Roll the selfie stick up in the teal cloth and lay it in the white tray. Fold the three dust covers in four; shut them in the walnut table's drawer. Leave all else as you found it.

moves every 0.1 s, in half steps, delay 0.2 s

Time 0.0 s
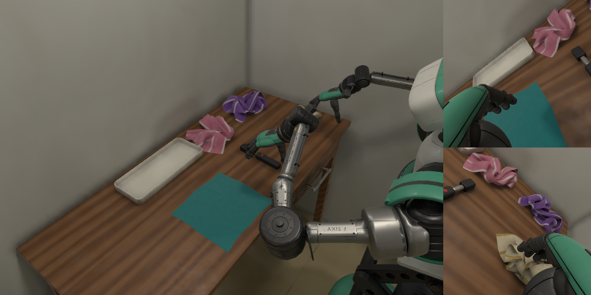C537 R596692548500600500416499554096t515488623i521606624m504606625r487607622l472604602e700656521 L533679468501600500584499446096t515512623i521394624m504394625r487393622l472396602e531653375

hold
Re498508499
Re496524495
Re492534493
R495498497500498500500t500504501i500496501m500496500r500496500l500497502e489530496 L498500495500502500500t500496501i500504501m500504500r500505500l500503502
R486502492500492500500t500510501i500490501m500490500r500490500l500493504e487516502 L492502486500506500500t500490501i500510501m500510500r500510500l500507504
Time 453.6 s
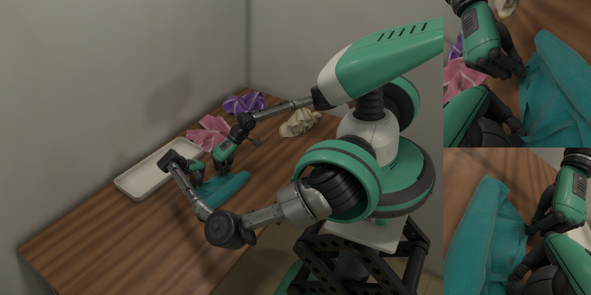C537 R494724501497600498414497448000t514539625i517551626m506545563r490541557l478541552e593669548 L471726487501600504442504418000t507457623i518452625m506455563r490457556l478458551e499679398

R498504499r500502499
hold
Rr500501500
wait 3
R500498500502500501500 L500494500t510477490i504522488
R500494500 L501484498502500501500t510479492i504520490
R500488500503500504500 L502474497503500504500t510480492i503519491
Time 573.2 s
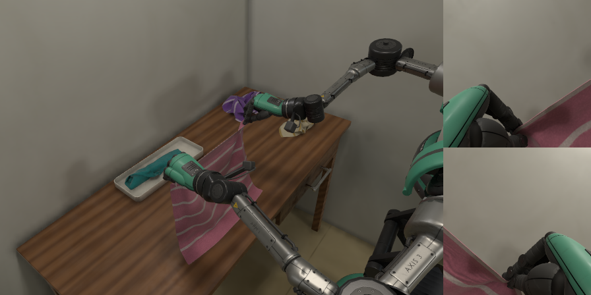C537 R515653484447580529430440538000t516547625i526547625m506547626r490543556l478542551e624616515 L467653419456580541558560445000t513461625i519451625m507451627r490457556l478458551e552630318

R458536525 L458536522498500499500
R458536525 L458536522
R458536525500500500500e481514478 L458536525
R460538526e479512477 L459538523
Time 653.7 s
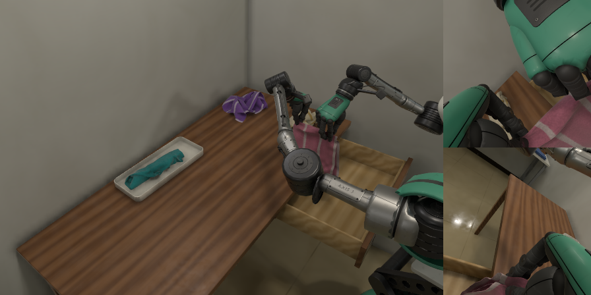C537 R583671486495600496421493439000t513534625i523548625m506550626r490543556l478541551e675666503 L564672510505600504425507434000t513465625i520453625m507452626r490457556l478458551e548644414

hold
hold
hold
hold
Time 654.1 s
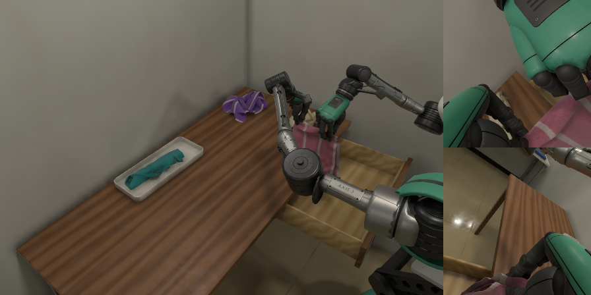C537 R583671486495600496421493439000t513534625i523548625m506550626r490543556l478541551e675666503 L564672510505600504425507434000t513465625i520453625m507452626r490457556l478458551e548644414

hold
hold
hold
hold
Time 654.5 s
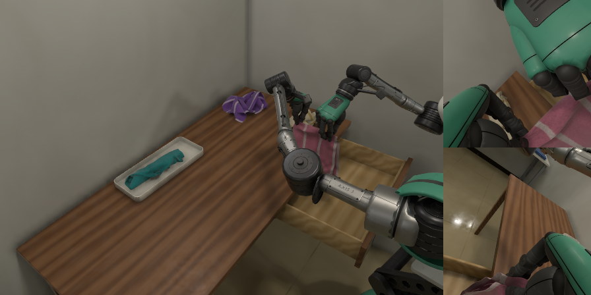C537 R583671486495600496421493439000t513534625i523548625m506550626r490543556l478541551e675666503 L564672510505600504425507434000t513465625i520453625m507452626r490457556l478458551e548644414

hold
hold
R513500501500498500500 L512500500500498500500
R527502501501496498500 L525502500501498498500
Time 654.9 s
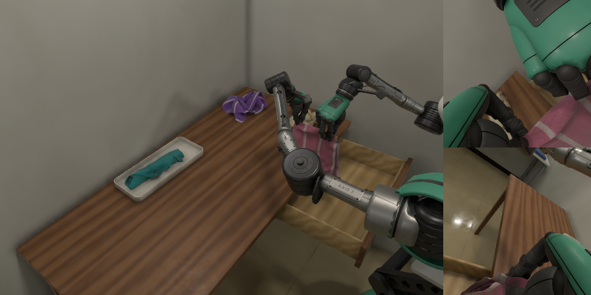C537 R583671486495600496421493439000t513534625i523548625m506550626r490543556l478541551e675666503 L564672510505600504425507434000t513465625i520453625m507452626r490457556l478458551e548644414

R543504506501494498500 L539504499504496497500
R553506507501492498500 L551506499504494497500
R561506507501492498500 L558508498504494497500
R562506508501492498500 L560508499505494496500
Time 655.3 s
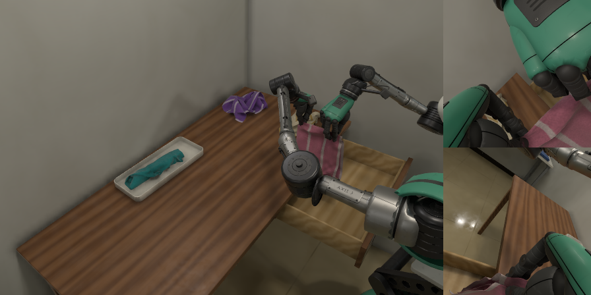C537 R589672487496600496423494437000t513534625i523548625m506550626r490543556l478541551e679667504 L568673510506600506427508433000t513465625i520453625m507452626r490457556l478458551e547646413

R562506508501490498500 L560506499505492496500
R563506506501490498500 L560506499503492495500
R562506505501492498500 L560506499503494495500
R561508507501492498500 L560508499504494497500e500504500
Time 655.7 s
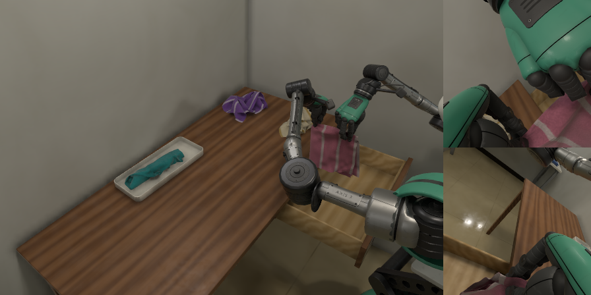C537 R602673488496600497427495432000t513534625i523548625m506550626r490543556l478541551e690669504 L581675510508599509431512429000t513465625i520453625m507452626r490457556l478458551e546649411

R562508508502490497500 L560508499504492497500e500502500
R562506508502490497500 L560506499505492496500e503504502
R562506508501490498500 L560506499505494496500
R562506508501492498500 L560508499505494496500
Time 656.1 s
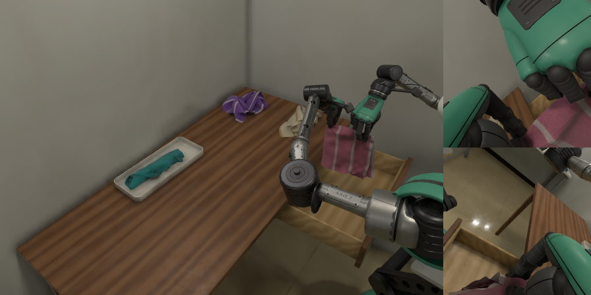C537 R616675489498600498431497427000t513534625i523548625m506550626r490543556l478541551e702669503 L594676510510599512435515426000t513465625i520453625m507452626r490457556l478458551e546651411

R561508507501492498500 L556512502505494496500
R559508510502492497500 L552512509505494496500
R555514517502492497500 L546518517505496496500
R548518525502494497500 L541522525506498494500
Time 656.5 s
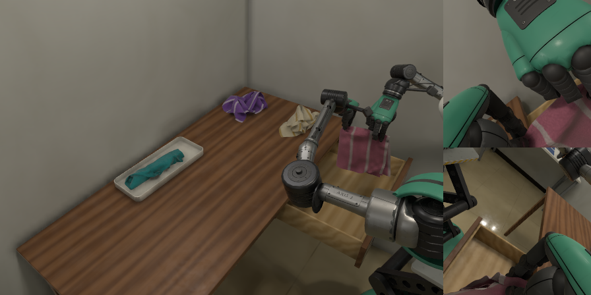C537 R631677491499600500437499422000t513534625i523548625m506550626r490543556l478541551e718665499 L609678511512598516440520423000t513465625i520453625m507452626r490457556l478458551e549653413

R541524532503498495500 L533526535507498495500
R536528538505500496500 L530530540507500495500
R532532541505500496500 L529532542507500495500
R532532541505500496500 L529532539507500495500
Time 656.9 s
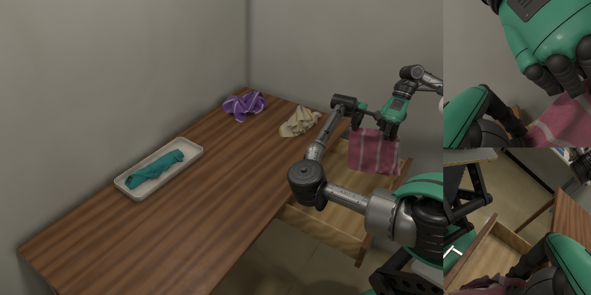C537 R640681496501600502439502420000t513534625i523548625m506550626r490543556l478541551e725662496 L617683516515597520442525423000t513465625i520453625m507452626r490457556l478458551e553656417

R532532541505500496500 L529530539509500496500e529514521
R534532542505500496500 L529530542510500494500
R534530542505500496500 L529530542508500493500
R532530541505500496500 L530532540507500495500e537508523
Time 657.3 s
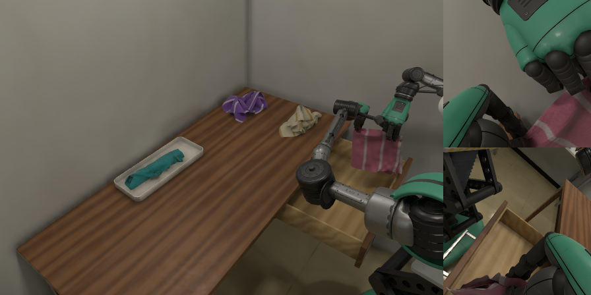C537 R647688505504600505440506420000t513534625i523548625m506550626r490543556l478541551e731659494 L624690525519595525442531424000t513465625i520453624m507452626r490457556l478458551e560660422

R532532541506500497500 L529532539507498495500e533492523
R532532541506500497500 L528530541510498494500e535488524
R530532540505500496500 L527532538510500494500e540494523
R530536537505500496500 L526536535507500495500e547508519
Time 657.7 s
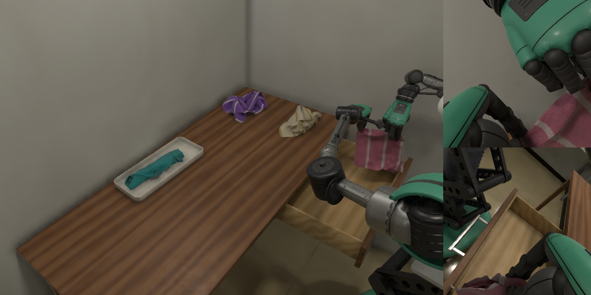C537 R655696516507599509440511421000t513534625i523548625m506550626r490543556l478541551e734656492 L631697535524592530444539426000t513465625i520453624m507452626r490457556l478458551e570661429

R527540534507500495500 L523540533508500493500e550518517
R524542532507500495500 L522542531510500494500e555526513
R521538528507500495500 L518536526509498496500e554524510
R517532519506500497500 L514530520506498497500e549516507
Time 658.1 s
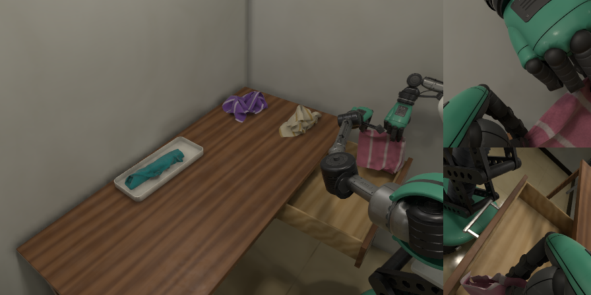C537 R662704524510599513440516422000t513534625i523548625m506550626r490543556l478541551e735657491 L637706543528589536446546429000t514465625i520453624m507452626r490457556l478458551e582664432

R510520510504500497500 L508520511504500497500e532508504
R506510506 L503510506503500499500e516502504
Le506500501
hold
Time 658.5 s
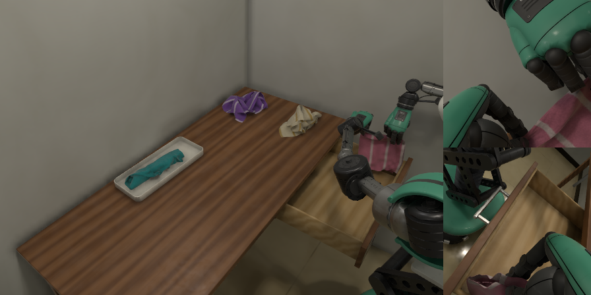C537 R665710528513598516441520422000t513534625i523548625m506550626r490543556l478541551e735657491 L640711547530587539448549431000t514465625i520453624m507452626r490457556l478458551e589666433

hold
hold
hold
hold
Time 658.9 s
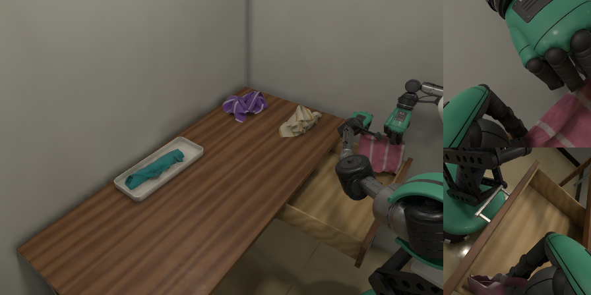C537 R665711528513598516441520422000t513534625i523548625m506550626r490543556l478541551e735657491 L640712547530587540448550431000t514465625i520453624m507452626r490457556l478458551e590666433

R500498500
hold
hold
hold
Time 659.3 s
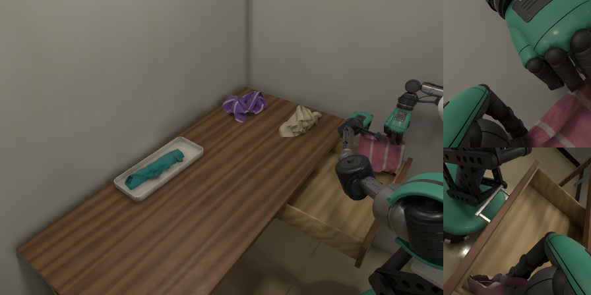C537 R665710528513598516441520422000t513534625i523548625m506550626r490543556l478541551e735657491 L640712547530587540448550431000t514465625i520453624m507452626r490457556l478458551e590666433

hold
hold
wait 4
R497506494503500499500 L497506494
R491512488 L491512488
